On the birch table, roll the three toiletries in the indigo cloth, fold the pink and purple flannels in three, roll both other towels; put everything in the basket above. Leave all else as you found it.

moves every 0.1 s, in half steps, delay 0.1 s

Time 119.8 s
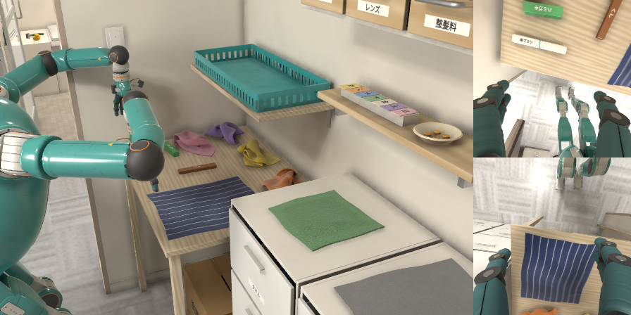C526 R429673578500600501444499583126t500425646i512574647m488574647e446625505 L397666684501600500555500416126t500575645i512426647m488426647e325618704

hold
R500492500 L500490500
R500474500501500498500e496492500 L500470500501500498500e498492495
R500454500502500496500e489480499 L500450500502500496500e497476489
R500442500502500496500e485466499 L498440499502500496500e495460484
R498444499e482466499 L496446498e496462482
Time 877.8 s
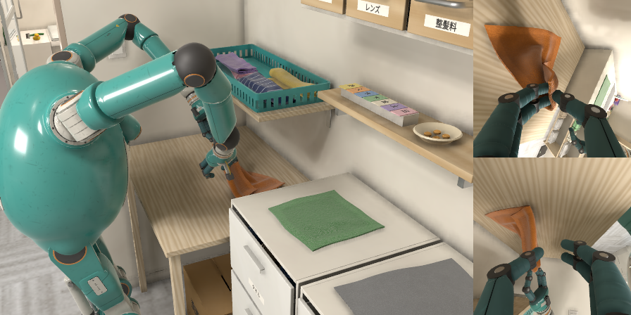C526 R483674590483573566408513463027t500478645i512522647m488522647e478572509 L483669646551575459562434457000t500507643i512491645m488492645e402585708

R502498501506498507500e504516486 L469458496488474521500
R499500502506500507500 L471460495487474523500i500508497m500509497e479466499
R499498502506500507500 L471460495489474523500
R501496503506500507500e502514487 L473458496490474522500t500490495
R499500502505500509500 L473464496488474521500i500508497
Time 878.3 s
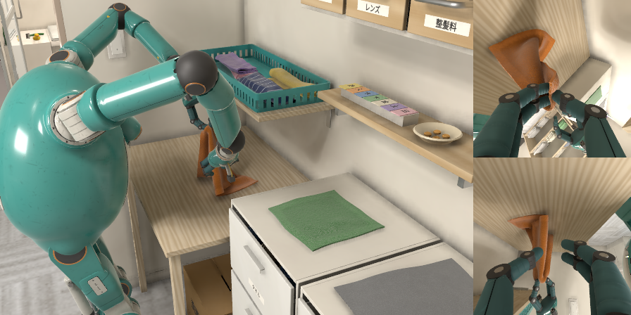C526 R483673591478568569408508462027t500477645i512522647m488522647e478574507 L475659645546580462581445480000t500507643i512492645m488492645e396578708

R501500503506500507500 L478464496488474521500
R500498504506500507500e503518488 L479462497490476522500
R498500504505500509500i500499500m500499500 L479462497490476522500t500489495
R498500504506500507500 L482462496488474521500
R498500504506500507500e503522488 L485462495488474521500
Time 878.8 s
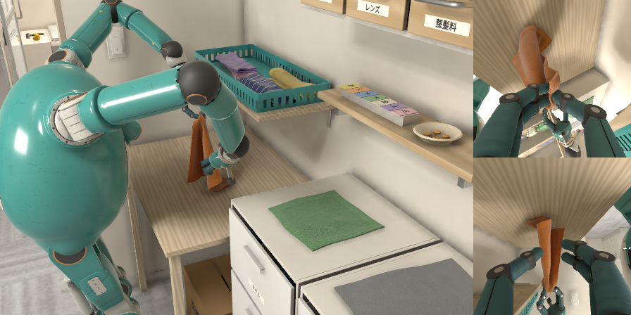C526 R483673592472563573407503462027t500477645i512522647m488521647e480580504 L468648644537585463593463510000t500507643i512492645m488492645e390571707

R498500504506500507500 L486464496487474523500i500508497m500510496
R499500506506500507500 L490462498490476522500
R498500510506498505500e503522493 L493456497496482522500
R498502510505500503500e503526488 L493454497499488521500
R499502511505500503500e503522493 L494454495500490522500
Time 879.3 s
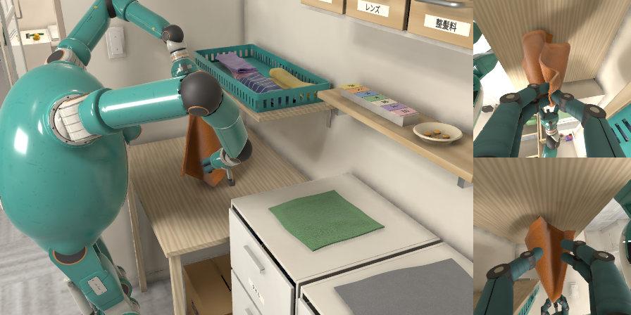C526 R482673594469557576407500462027t500477645i512521647m488521647e481586501 L465636643527589464594484530000t500507643i512492645m488492646e389566705

R497502512505500503500 L495460496500490522500
R498498513506500501500 L497466496500490520500t500489495i500509496
R498502508505500503500 L498484499499490517500
L500492500500496509500
hold
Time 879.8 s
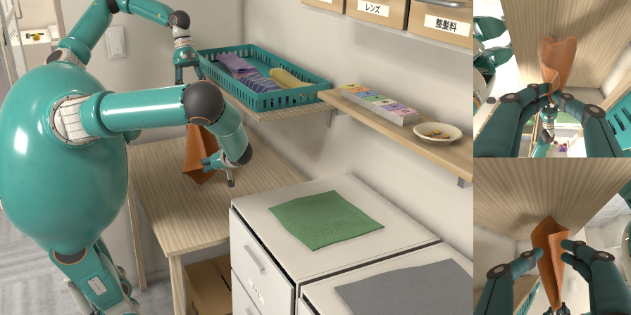C526 R482673597467553578408499462027t500477645i512521647m488521647e482590501 L464629643515593465593500538000t500506643i512492645m488492646e392563701

L500500500500500500500
hold
hold
hold
hold
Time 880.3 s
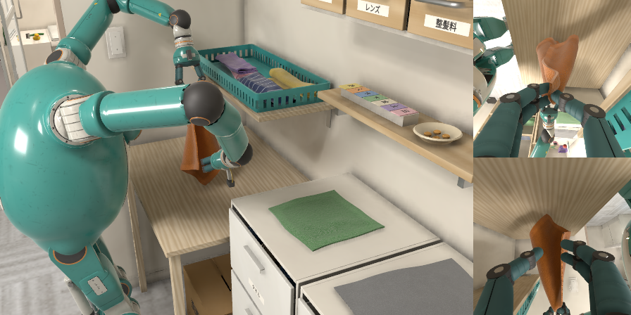C526 R482673597467553578408499462027t500477645i512521647m488521647e482589501 L464629643514593465593500538000t500506643i512492645m488492646e392563701

hold
hold
hold
hold
hold
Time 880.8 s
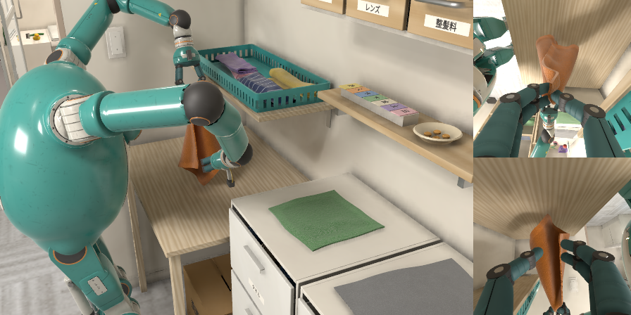C526 R482673597467553578408499462027t500477645i512521647m488521647e482589501 L464629643515593465593500538000t500506643i512492645m488492646e392563701

hold
hold
hold
hold
hold
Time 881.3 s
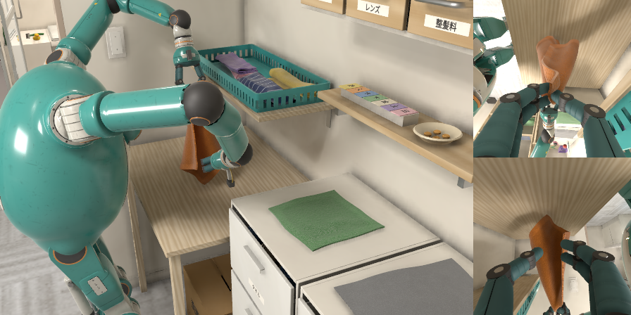C526 R482673597467553578408499462027t500477645i512521647m488521647e482589501 L464629643515593465593500538000t500506643i512492645m488492646e392563701

hold
hold
hold
hold
hold
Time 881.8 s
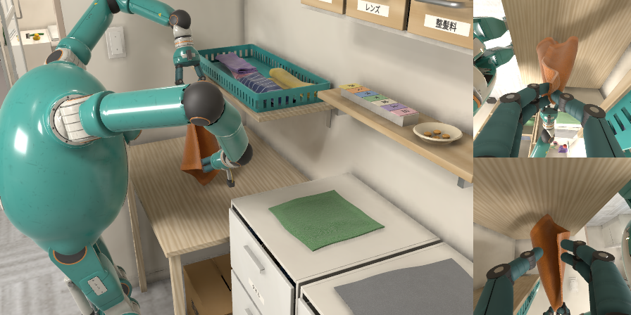C526 R482673597467553578408499462027t500477645i512521647m488521647e482589501 L464629643515593465593500538000t500506643i512492645m488492646e392563701

hold
hold
hold
hold
hold
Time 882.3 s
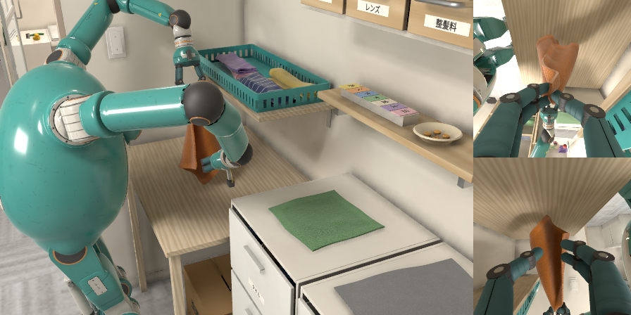C526 R482673597467553578408499462027t500477645i512521647m488521647e482589501 L464629643515593465593500538000t500506643i512492645m488492646e392563701

hold
hold
hold
hold
hold
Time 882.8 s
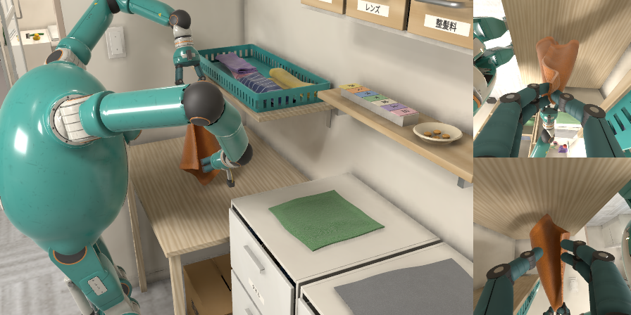C526 R482673597467553578408499462027t500477645i512521647m488521647e482589501 L464629643515593465593500538000t500506643i512492645m488492646e392563701

hold
hold
hold
hold
hold
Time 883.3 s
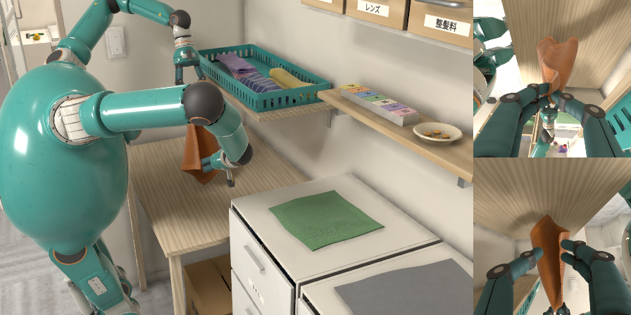C526 R482673597467553578408499462027t500477645i512521647m488521647e482589501 L464629643515593465593500538000t500506643i512492645m488492646e392563701

hold
hold
hold
hold
hold
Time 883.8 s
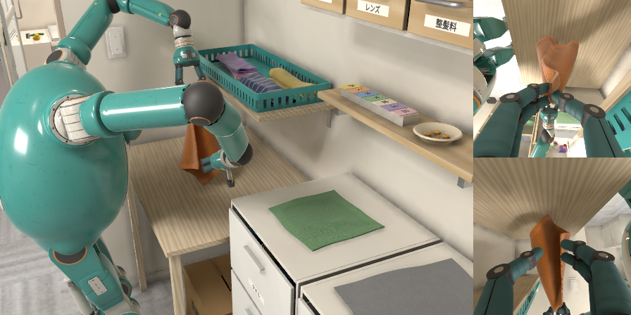C526 R482673597467553578408499462027t500477645i512521647m488521647e482589501 L464629643515593465593500538000t500506643i512492645m488492646e392563701

hold
hold
hold
hold
hold
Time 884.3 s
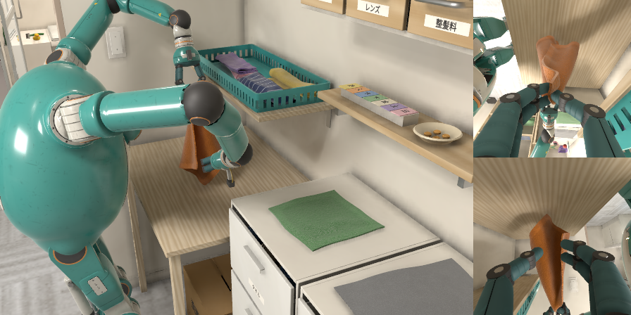C526 R482673597467553578408499462027t500477645i512521647m488521647e482589501 L464629643515593465593500538000t500506643i512492645m488492646e392563701

hold
hold
hold
hold
hold
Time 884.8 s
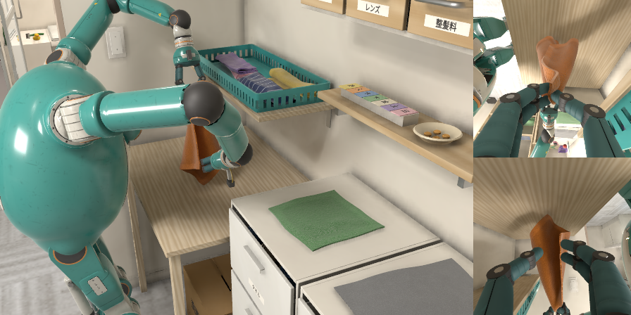C526 R482673597467553578408499462027t500477645i512521647m488521647e482589501 L464629643515593465593500538000t500506643i512492645m488492646e392563701

hold
hold
R500500500495508511500
R500500500492516523500
R497500501492516527500
R496502503491516529500 L500502500
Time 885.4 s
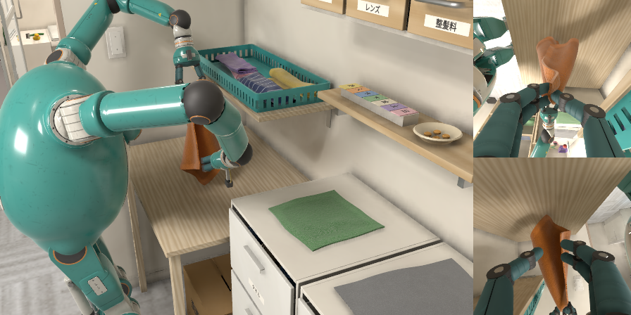C526 R482673597467553579406488469027t500477645i512521647m488521647e482589502 L464629643515593465593500538000t500506643i512492645m488492646e392563701

R498502504489518528500
R498502504490518526500
R498502504492518527500e502506501
R497502505491518529500
R496504505491518529500
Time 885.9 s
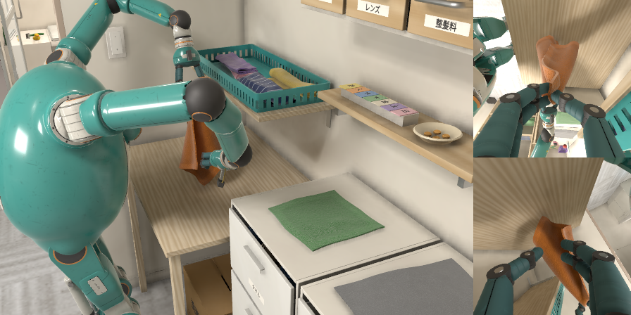C526 R481674598467551579409460487027t500477645i512521647m488521647e482589504 L464629643515593465593500538000t500506643i512492645m488492646e392563701

R496502505492516527500e502506501
R496504505490516526500
R497502505490518526500
R497502507492518527500
R496504505492516527500e503506504
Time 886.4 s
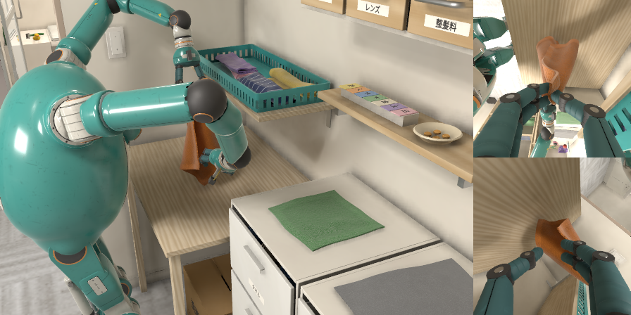C526 R480674599467550580422437506027t500477645i512521647m488521647e483589505 L464629643515593465593500538000t500506643i512492645m488492646e392563701

R496504505489516528500
R497502505489518528500e501508498
R497500505492516527500
R496502503492514527500
R496502505489512528500
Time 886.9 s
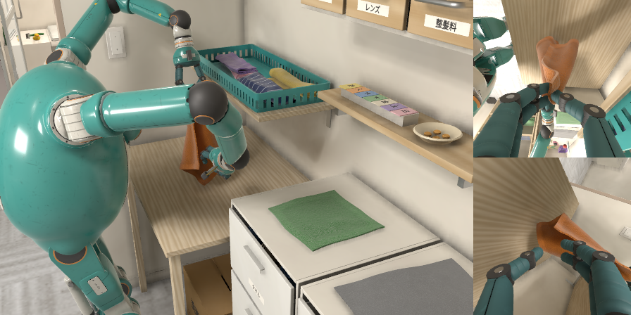C526 R479675600466548581441422522027t500477645i512521647m488521647e483591505 L464629643515593465593500538000t500506643i512492645m488492646e392563701

R497502505489514528500e504504506
R498502504489514528500
R496504503491512529500e503508504 L500498500
R496502505492512527500
R496504505489514528500
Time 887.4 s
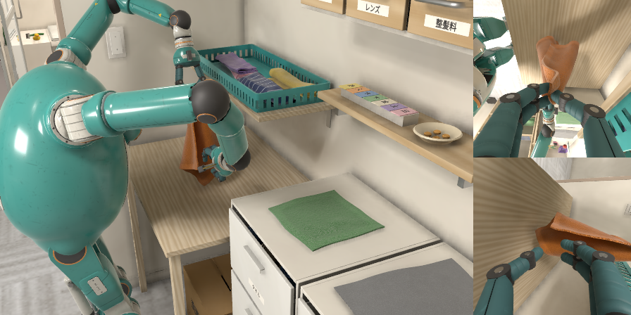C526 R478675602463547580468413537027t500477645i512521647m488521647e484591508 L464629643515593465593500538000t500506643i512492645m488492646e392563701

R497502505489514528500e504504506
R498502504489514528500
R496504503491514529500e503510499
R496500505492514527500
R496502505490512526500
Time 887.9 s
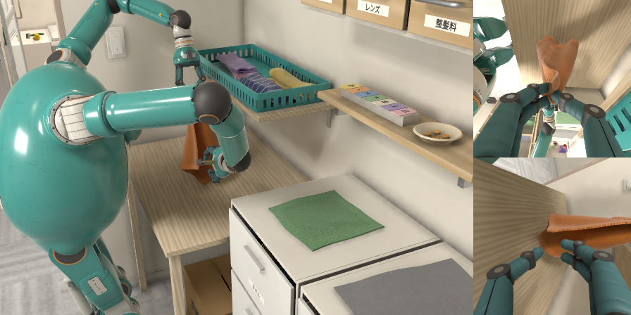C526 R477676603461545581501413549027t500477645i512521647m488521647e485593509 L464629643515593465593500538000t500506643i512492645m488492646e392563702

R497502505489512528500e502506505
R497504505489514528500
R496504505491514529500
R495504506489512528500
R495502506487512527500e504504506
